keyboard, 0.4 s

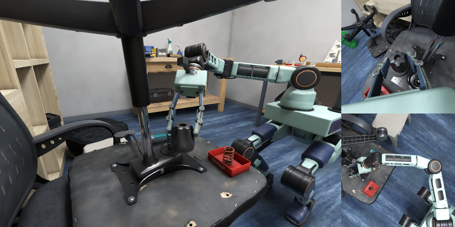R 36 182 410, -19 68 -70, -97 -1 26, 58. Base. Camera 886, 0 33 94, 100 0 0

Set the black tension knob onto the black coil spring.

> a17 r7 w9 q3 x10
